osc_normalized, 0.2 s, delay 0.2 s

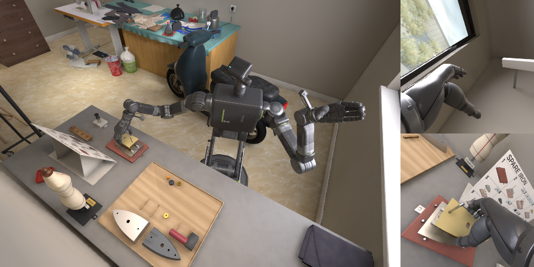R 256 -662 110, -2 -10 -100, 94 -33 1, 72, tips 15 3 124, 21 90 125, 5 89 126, -13 83 122, -26 83 111. L 410 308 664, 84 -32 44, 0 -81 -59, 96, tips 15 12 123, 21 -106 124, 4 -106 125, -13 -107 122, -28 -104 102. Base. Camera 986 -58 1088, -66 -11 -74, -19 98 3

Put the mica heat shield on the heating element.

[0.000, -0.001, -0.031, 0.000, 0.000, 0.000, -0.19, 0.000, 0.000, 0.000, 0.000, 0.000, 0.000, 0.000, 0.000, 0.000, 0.000, 0.000, 0.000, 0.000, 0.000, 0.000, 0.000, 0.000, 0.000, 0.000, 0.000, 0.000, -1.00, 0.000, 0.000, 0.000, 0.000, 0.000, 0.000, 0.000, 0.000, 0.000, 0.000, 0.000, 0.000, 0.000, 0.000, 0.000, 0.000, 0.000, 0.000]
